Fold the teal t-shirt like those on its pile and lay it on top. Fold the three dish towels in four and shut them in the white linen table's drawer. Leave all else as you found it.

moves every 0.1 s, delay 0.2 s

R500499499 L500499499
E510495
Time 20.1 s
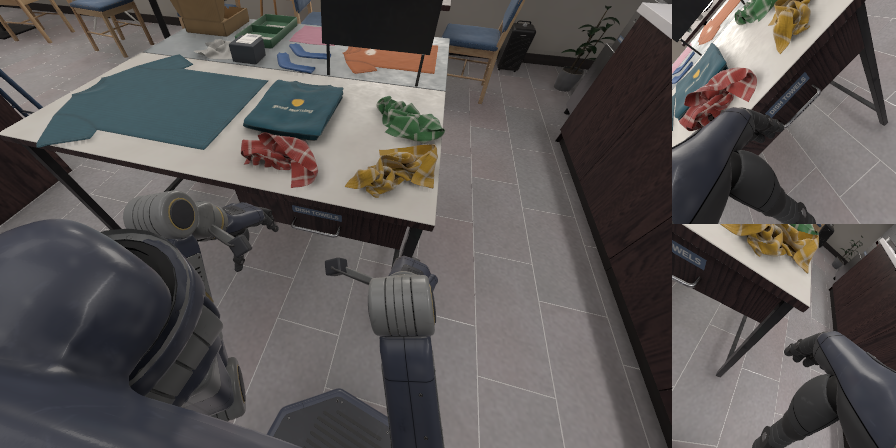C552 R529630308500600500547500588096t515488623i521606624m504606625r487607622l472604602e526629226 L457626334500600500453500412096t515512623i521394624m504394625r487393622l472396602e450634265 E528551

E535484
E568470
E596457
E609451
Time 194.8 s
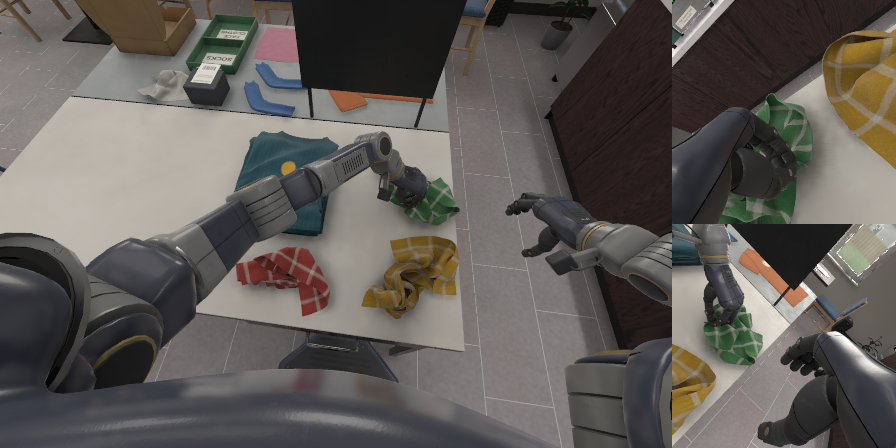C563 R593627313498598517487483598073t515503624i521590625m504590625r488592622l473591609e624542217 L550669356503600500400503504000t516457622i521444625m505447624r488450622l472448610e469600309 E508562

L496478501500494497500
L496478501500494497500m500503499
L496478502500493497500
L496478502500493497500
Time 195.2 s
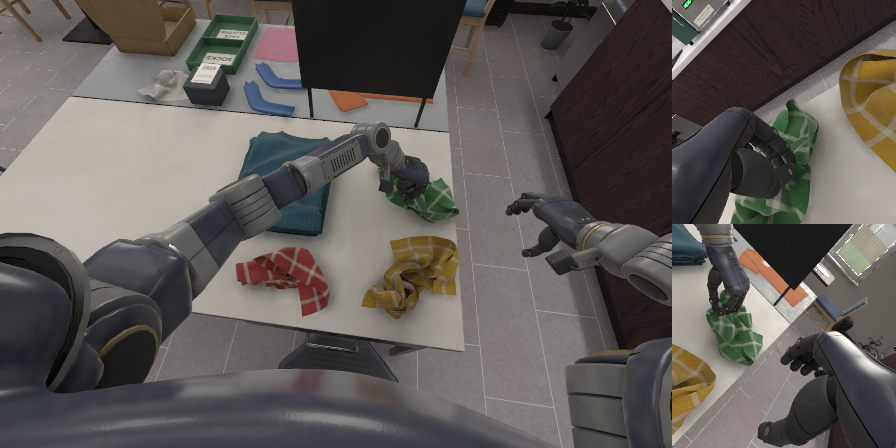C563 R593627313498598517487483598073t515503624i521590625m504590625r488592622l473591609e624542217 L549660357506600501400506496000t516457622i521444625m505447624r488450622l472448610e461601310 E508562

L496479502500494497500i500510496
L495479502500494498500l500501500e489498503
L495478502500494498500e489497503
L495480502500495498500e491498502
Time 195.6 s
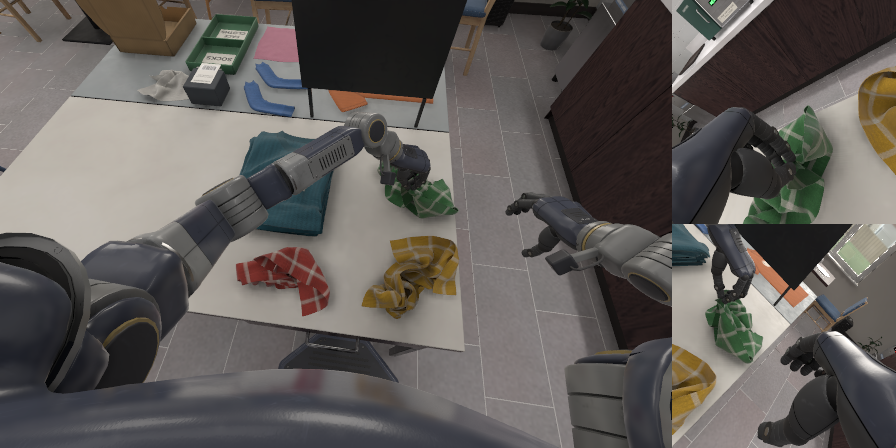C563 R593627313498598517487483598073t515503624i521590625m504590625r488592622l473591609e624542217 L548650358511599502402511486000t516457622i521444625m504448624r488450622l472448610e455603310 E508562

L496486501500496498500e494499501
L497491501500497499500
hold
hold
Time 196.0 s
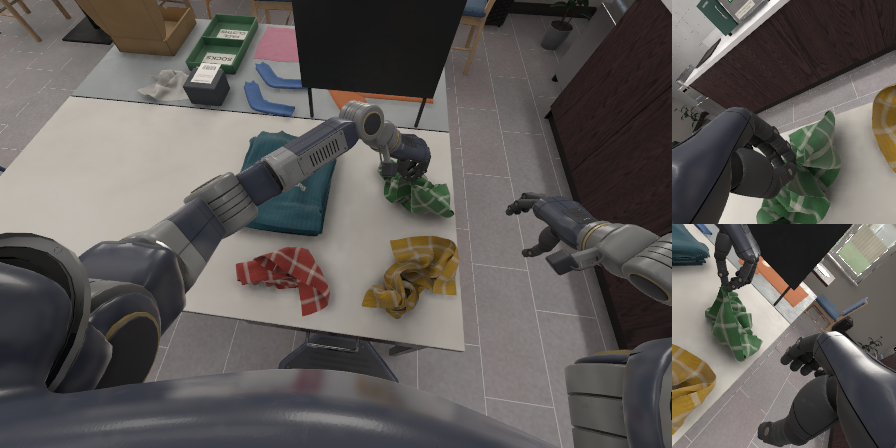C563 R593627313498598517487483598073t515503624i521590625m504590625r488592622l473591609e624542217 L546643360513599503403513479000t516457622i521444625m504448624r488450622l472449610e451602311 E508562

hold
hold
hold
hold
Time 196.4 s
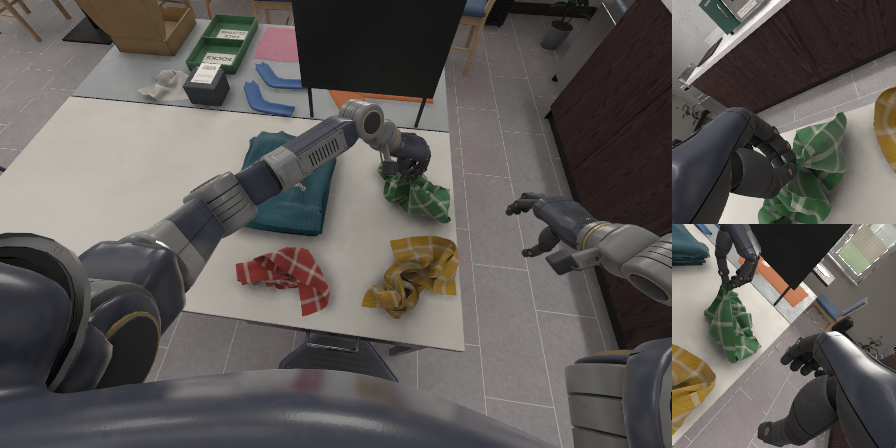C563 R593627313498598517487483598073t515503624i521590625m504590625r488592622l473591609e624542217 L546643360513599503403513478000t516457622i521444625m505448624r488450622l472449610e451602311 E508562

L499499499
R499497499 L499497499
R499492499e501490503 L499492499e501493499
R499485499e501485503 L499485499e501485499
R499480499e501481502 L499480499e500480500
R499476499e499475502 L499476498e500479501
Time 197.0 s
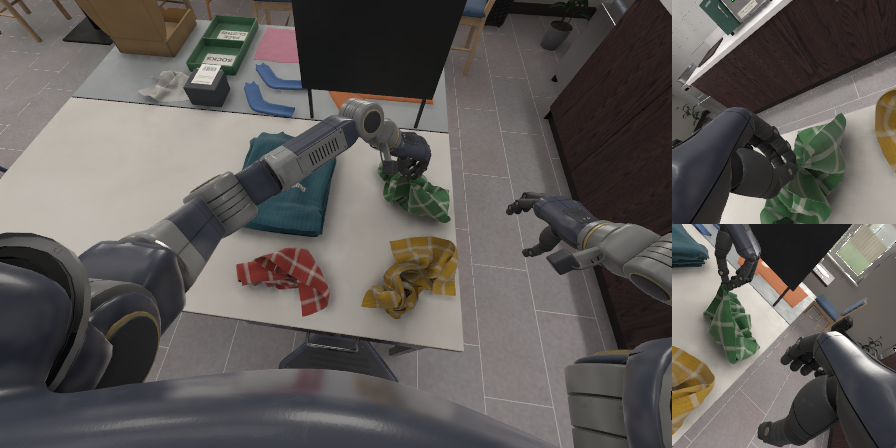C563 R593627313498598517487483598073t515503624i521590625m504590625r488592622l473591609e624542217 L546642360513599502403513478000t516457622i521444625m505448624r488450622l472449610e451603311 E508562

R498475499e499473503 L499475499e500479501
R498478499e500477502 L499478499e500480500
R499480499e500480502 L499479499e500480500
R499481499e501482501 L499481499e500481500
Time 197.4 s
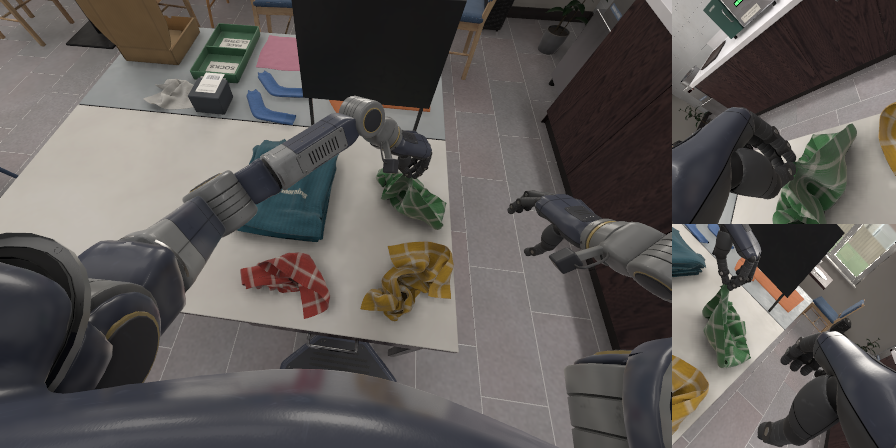C563 R593625313498598517487483598073t515503624i521590625m504590625r488592622l473591609e624540217 L546641360513599503403513478000t516457622i521444625m505449623r488450622l472449610e451602311 E508562

R499482499e501484501 L499482499e500482500
R499483499e501484501 L498483499e500483499
R499481499e501482502 L498481499e500482500
R498482499e501483502 L499481499e501481500
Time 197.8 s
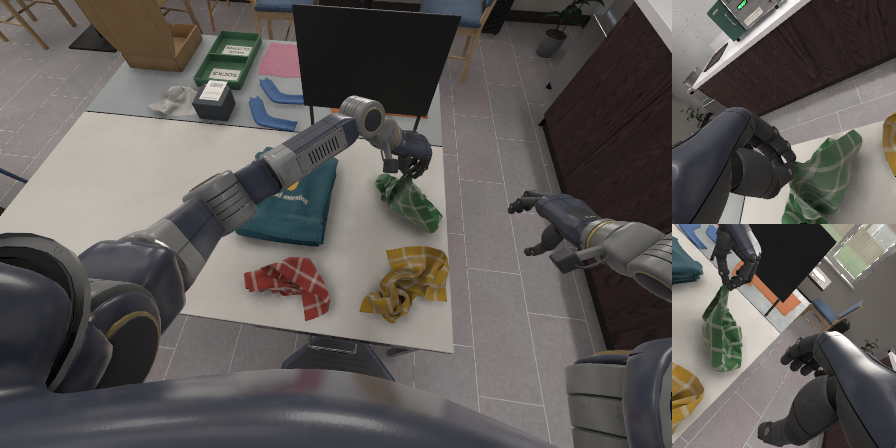C563 R593625313498598517487483598073t515503624i521590625m504590625r488592622l473591609e624540217 L546641360513599503403513478000t516457622i521444625m505449623r488450622l472449610e451602311 E508562

R498481499e501482502 L499480499e501481500
R499481499e501482502 L499481499e501481500
R499480499e501481502 L499481499e500481500
R499481499e501482502 L499482499e500481500
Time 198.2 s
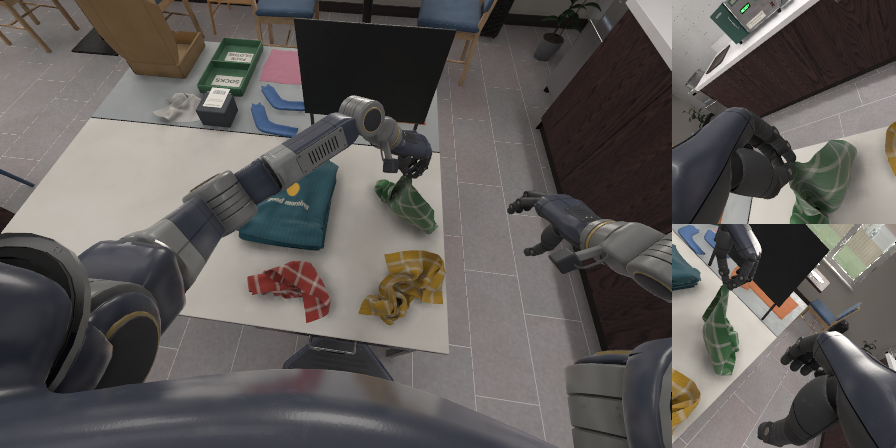C563 R593626313498599517487483598073t515503624i521590625m504590625r488592622l473591609e624540217 L546641360513599503403513478000t516457622i521444625m505449623r488450622l472449610e451602311 E508562

R498482499e501484501 L499482499e500481500
R498486499e502490501 L498486499e501483499
R499493499e502496501 L498492499e501489498
Re501499501 Le501496499
